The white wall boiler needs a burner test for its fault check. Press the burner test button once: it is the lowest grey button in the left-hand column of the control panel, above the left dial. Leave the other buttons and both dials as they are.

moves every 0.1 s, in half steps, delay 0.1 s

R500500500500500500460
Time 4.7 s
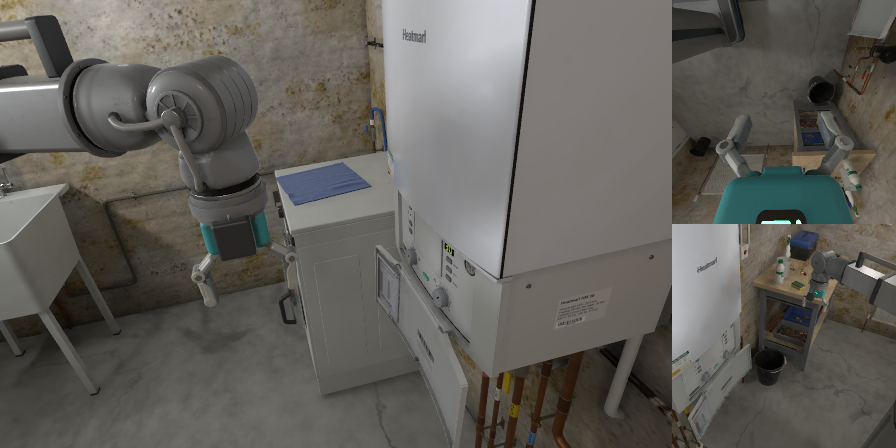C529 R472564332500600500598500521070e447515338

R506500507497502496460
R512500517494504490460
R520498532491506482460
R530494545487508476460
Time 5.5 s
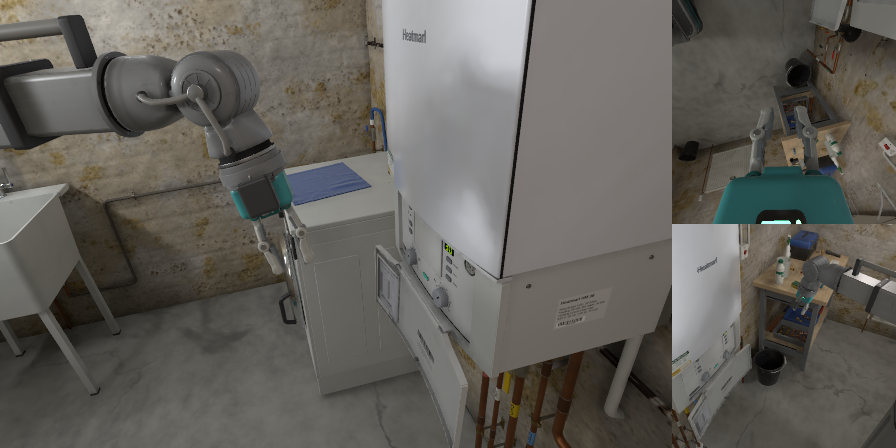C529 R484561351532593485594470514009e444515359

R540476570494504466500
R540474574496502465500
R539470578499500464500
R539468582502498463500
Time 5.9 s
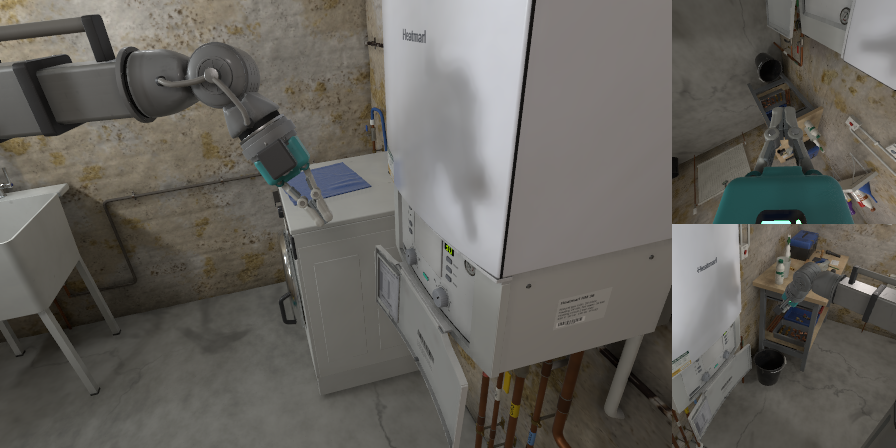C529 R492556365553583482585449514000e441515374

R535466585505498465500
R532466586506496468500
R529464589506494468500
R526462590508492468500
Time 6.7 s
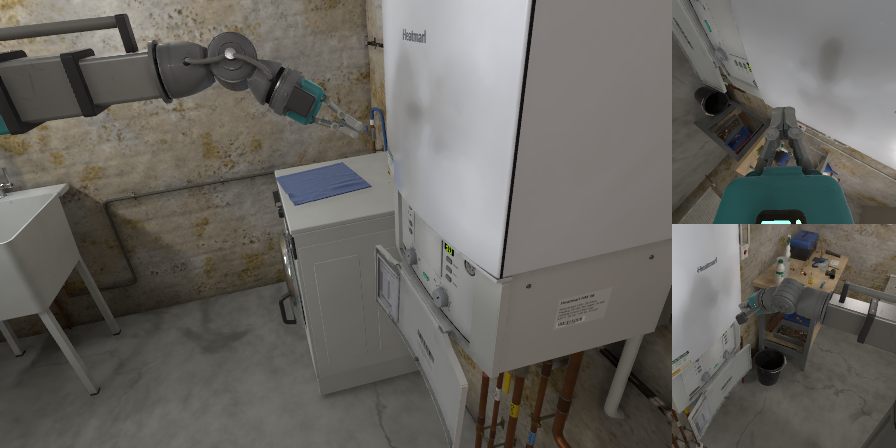C529 R504540405586551498551415511000e437515401

R509462593514486476500
R508462592514486476500
R505468578511488481500
R502478552508492488500
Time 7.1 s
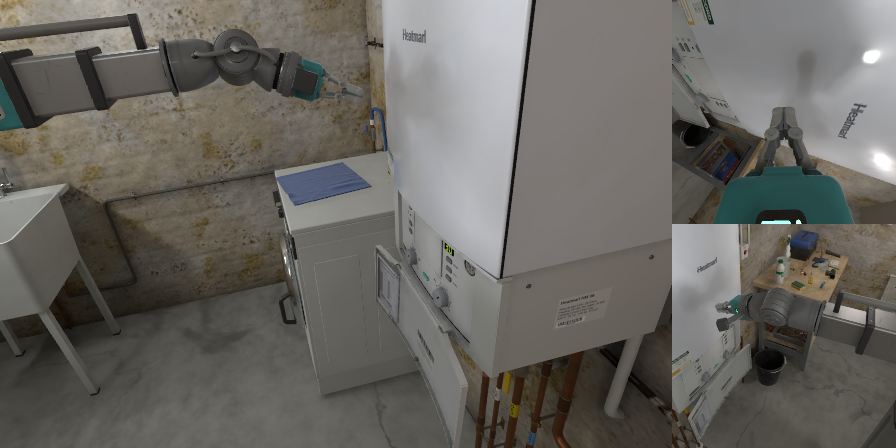C529 R506532426593535511534406506000e436515412

R501488525505494494500
hold
R499498502
hold
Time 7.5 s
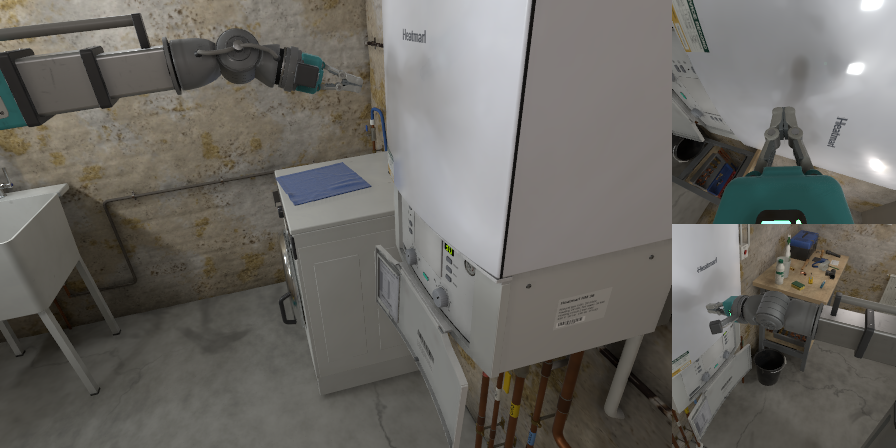C529 R506531428594533513532405505000e436515414

hold
R500502500
R501508498e500508500
R500516500e500518500
R500524500e500526500
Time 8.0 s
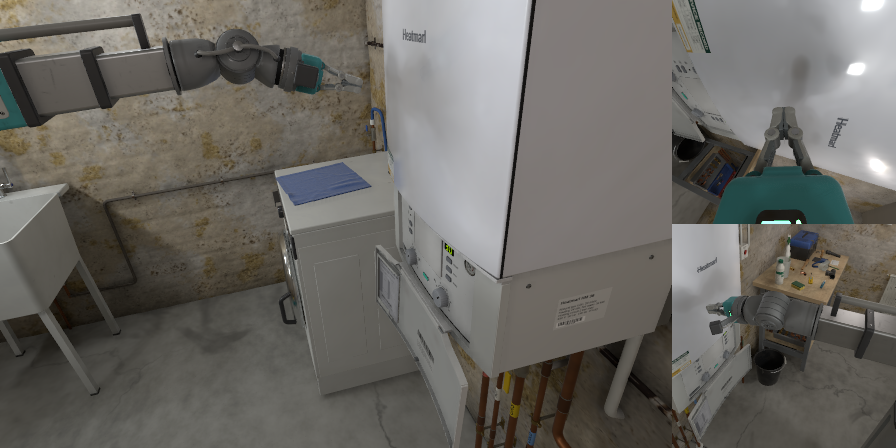C529 R506532428593533513533406505000e436517414

R500530500e500532500
R500538500e500536500
R500546500e500542500
R500552500e502544501
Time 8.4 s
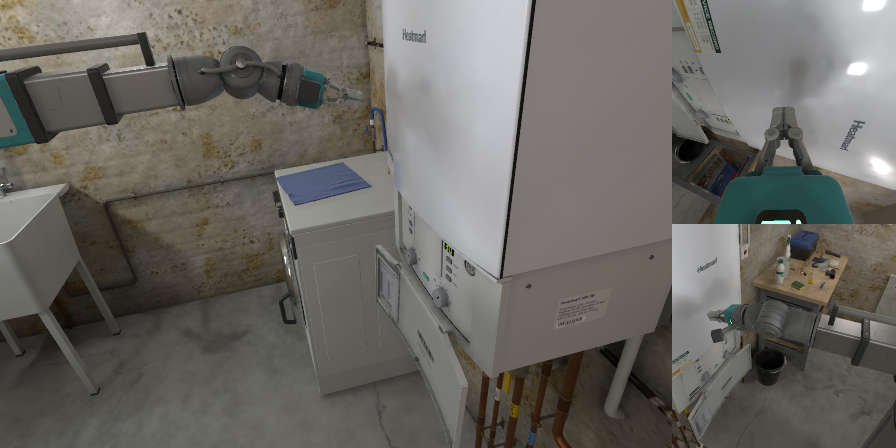C529 R506540428593533513533406505000e436525414

R500554500e502542501
R500552500e502542501
R500550500e500542500
R500548500e499542502
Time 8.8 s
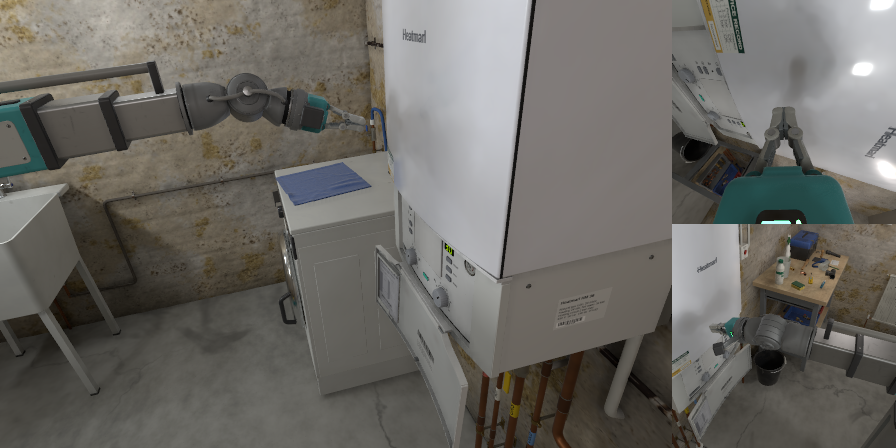C529 R506552428593535513534406505000e436535414

R500550500e499542502
R500550500e499542502
R500548500e499542502
R500548500e499542502
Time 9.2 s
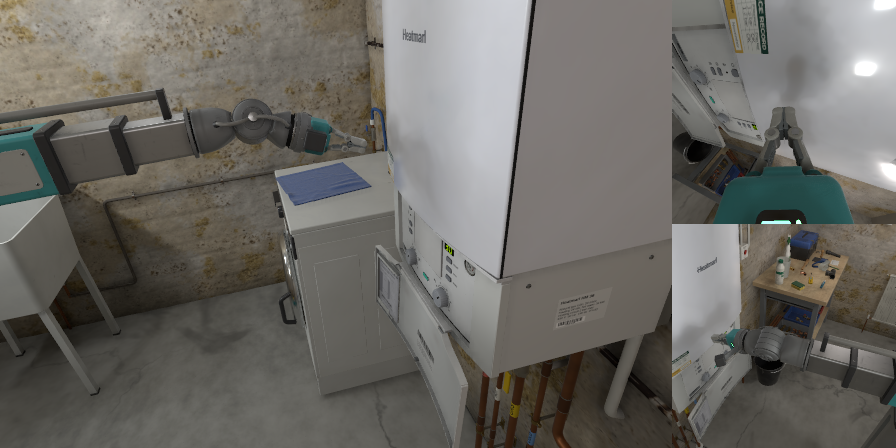C529 R506562428593534513534406505000e436545414

R499550502e499542502
R499550502e499542502
R500550500e500542500
R500546500e500544500
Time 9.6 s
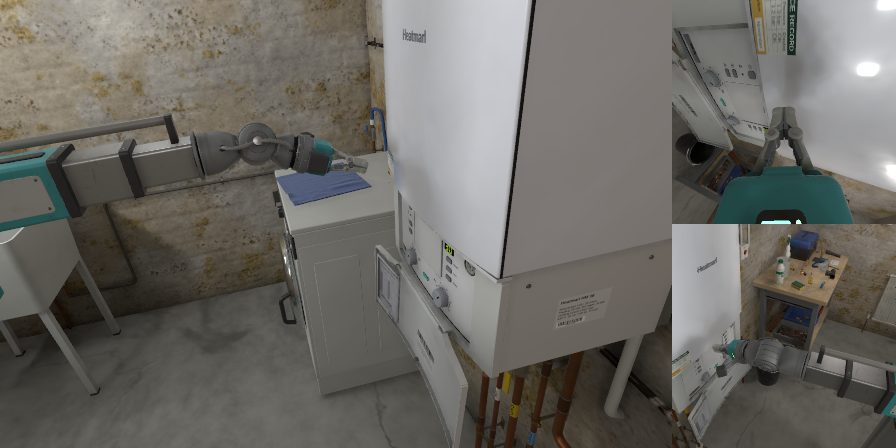C529 R506571428593535513534406505000e436555414

R500546500e500542500
R500548500e500542500
R500552500e500542500
R500550500e500542500
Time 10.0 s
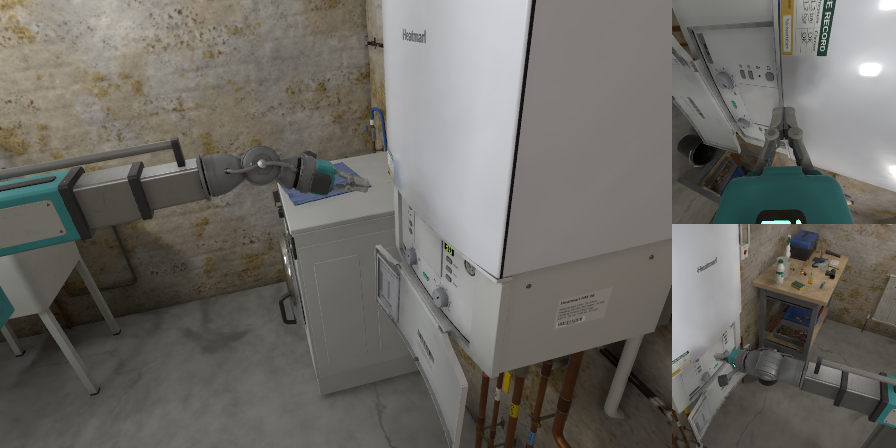C529 R506582428593535513534406505000e436565414

R500548500e500542500
R500548500e500544500
R500548500e500542500
R500548500e500542500
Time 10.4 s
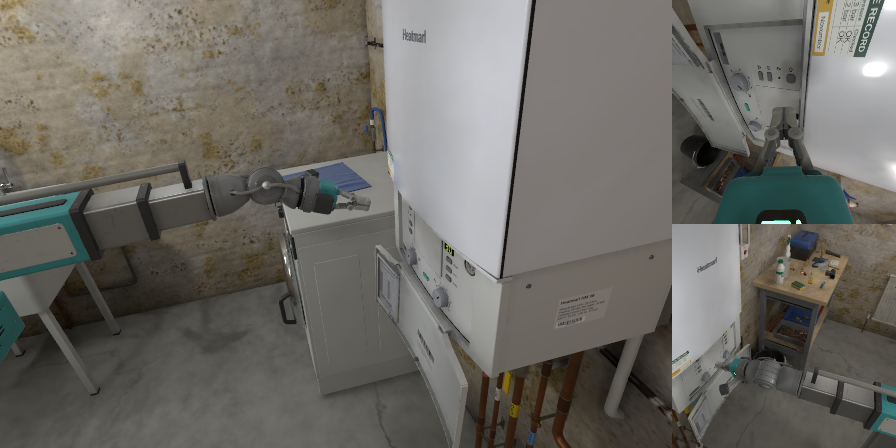C529 R506591428593534513534406505000e436575414

R500548500e500542500
R498548499e499542502
R498550499e499542502
R500548500e499542502
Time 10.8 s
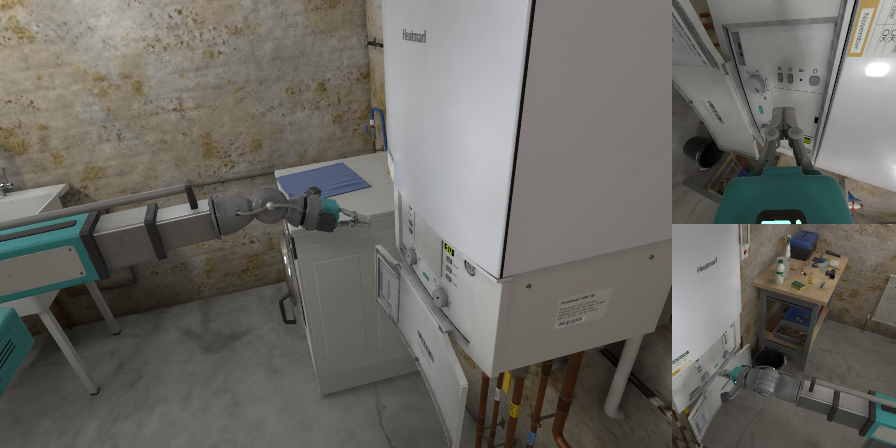C529 R505600428593534513534406505000e436585414

R502544501e499542502
R500536500e497542501
R500526500e497530501
R500516500e499518502
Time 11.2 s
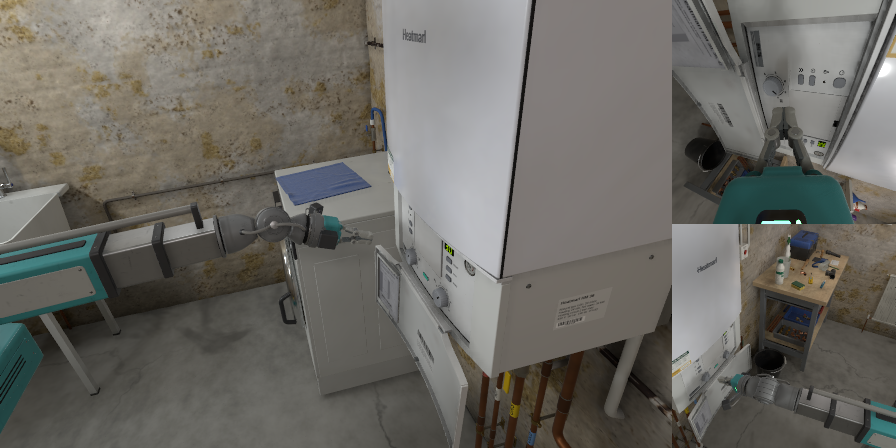C529 R506610428594533513532406505000e436594414

Re499508502
hold
hold
hold
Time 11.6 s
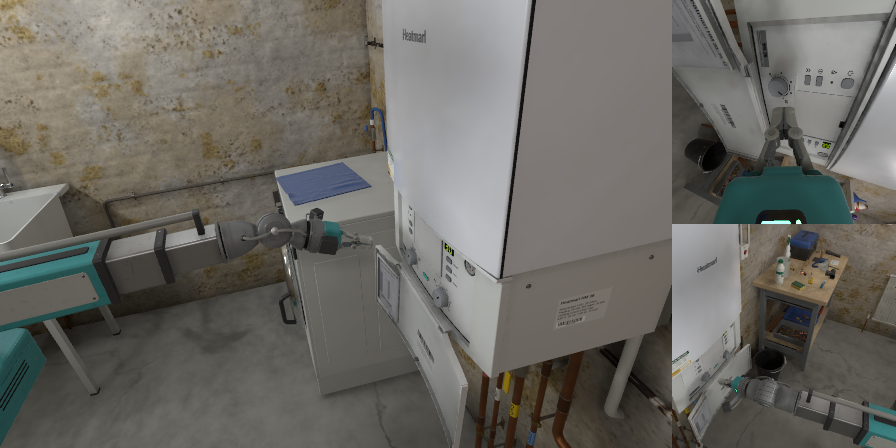C529 R506610428594533513532406505000e436594414

R520500505501500498500
R544498510
R567496516501500498500
R575492520500500496500
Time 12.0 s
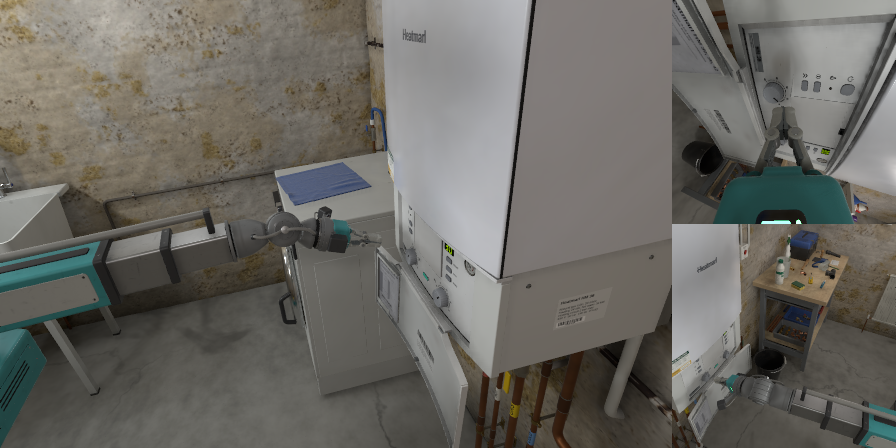C529 R514610430594531514531405504000e444595416

R559494515
R539498507
R523498502
R517500501
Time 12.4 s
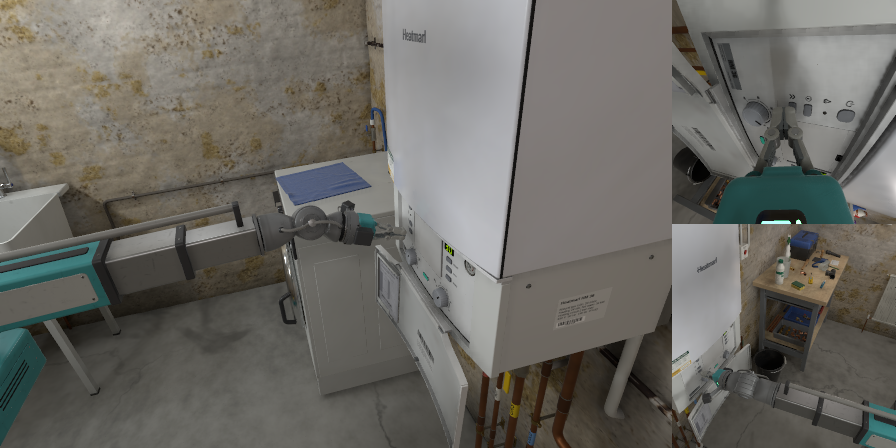C529 R525609432594530513530405504000e454595418

R513500501
R508500502
R506500501
hold
hold
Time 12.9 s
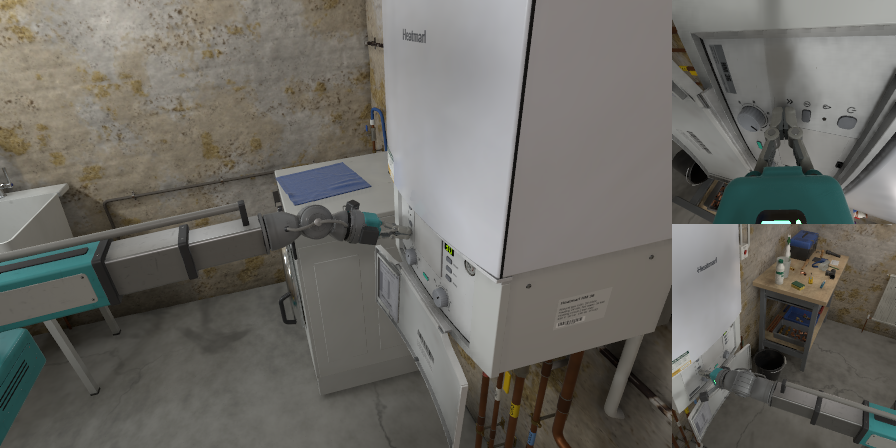C529 R526609433594530513530405504000e456595418

R484500497
R459500494501500498540
R429498491500500500540
R410500489500500500540
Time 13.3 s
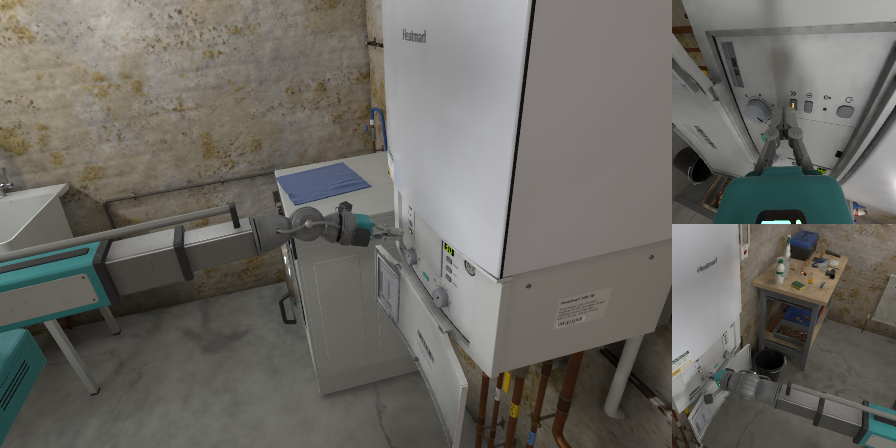C529 R518609431594530513530405504002e447595417

R402500487500500500540
R406500489500500500540
R425498491500500500540
R450498494500500500540
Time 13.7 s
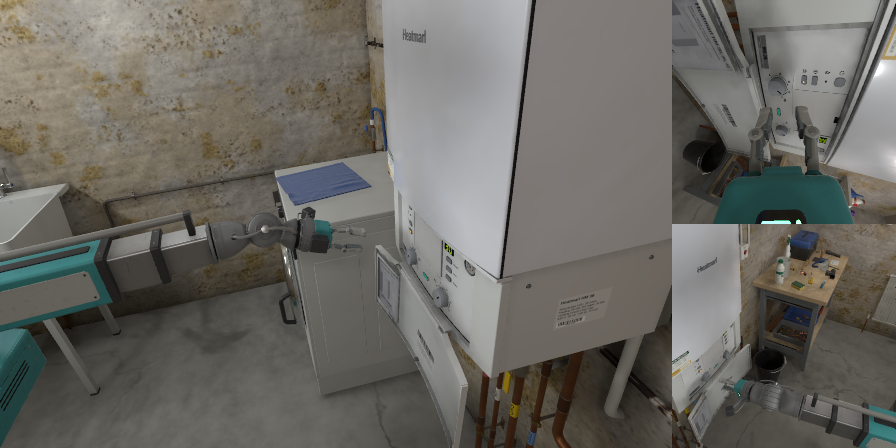C529 R496609428595529513529404504039e427595414

R478500496500500500535
R494500499
hold
R500500500
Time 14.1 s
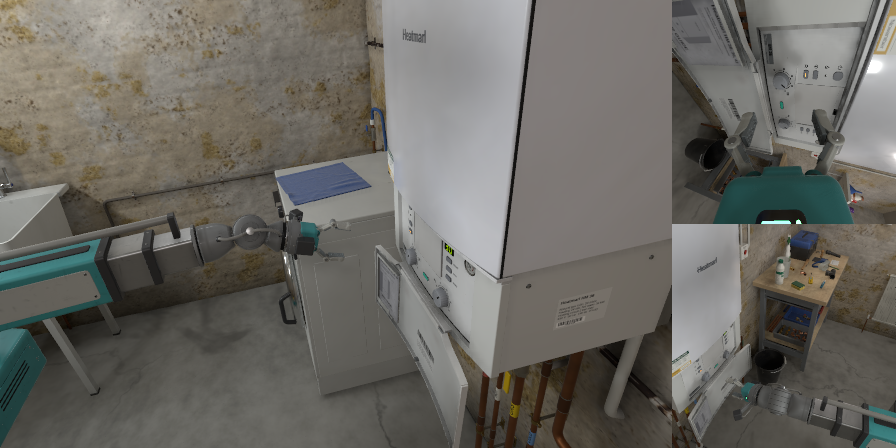C529 R494609428595529513529404504070e424595413

hold
hold
hold
hold
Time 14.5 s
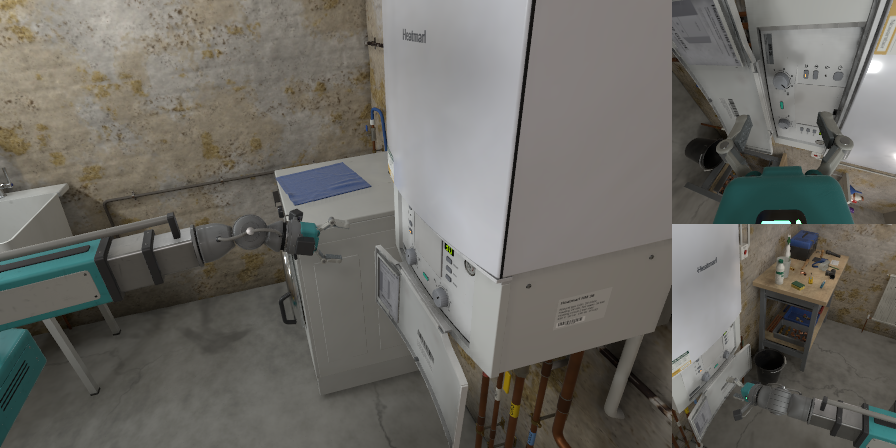C529 R494609428595529513529404504070e424595413

hold
hold
hold
hold
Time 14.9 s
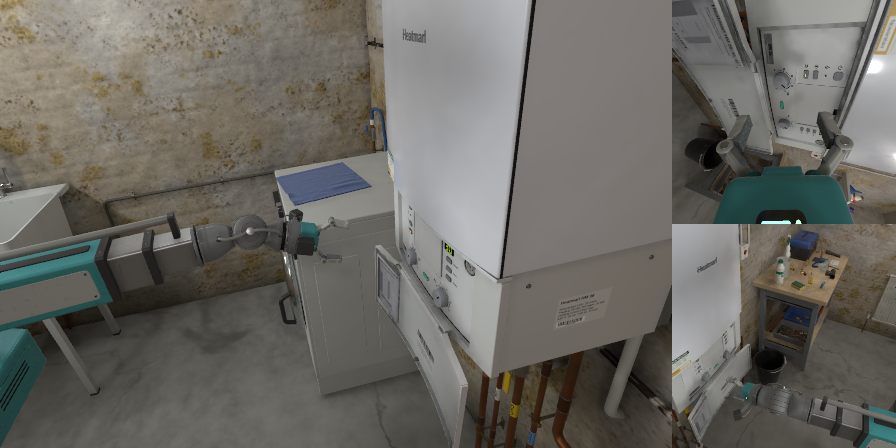C529 R494609428595529513529404504070e424595413

done
